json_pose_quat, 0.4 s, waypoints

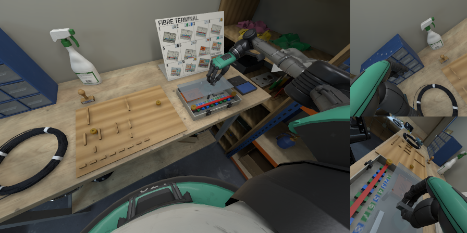R 504 -364 979, -3 22 -98, -6 97 22, 8, tips 15 35 124, 24 57 126, 7 58 126, -10 43 56, -22 42 51. L 361 378 1302, 0 -1 -100, -99 -16 0, 96, tips 15 12 123, 21 -106 124, 4 -106 125, -13 -107 122, -28 -104 102. Base. Head -18 52. Camera 95 -23 1363, 54 -19 -82, -30 -95 2
{"right": {"position": [0.504, -0.364, 0.979], "rotation": [0.010, 0.031, -0.994, -0.109], "gripper": 0.008, "thumb": [0.015, 0.035, 0.124], "index": [0.024, 0.057, 0.126], "middle": [0.007, 0.058, 0.126], "ring": [-0.010, 0.043, 0.056], "little": [-0.022, 0.042, 0.051]}, "left": {"position": [0.361, 0.378, 1.302], "rotation": [0.002, 0.763, -0.647, 0.003], "gripper": 0.096, "thumb": [0.015, 0.012, 0.123], "index": [0.021, -0.106, 0.124], "middle": [0.004, -0.106, 0.125], "ring": [-0.013, -0.107, 0.122], "little": [-0.028, -0.104, 0.102]}, "base": [0.000, 0.000, 0.000], "head": [-0.307, 0.906]}

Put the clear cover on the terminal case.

{"right": {"position": [0.504, -0.363, 0.976], "rotation": [0.010, 0.031, -0.993, -0.110], "gripper": 0.000, "thumb": [0.017, 0.047, 0.120], "index": [0.022, 0.050, 0.124], "middle": [0.006, 0.053, 0.123]}, "left": {"position": [0.361, 0.378, 1.301]}}
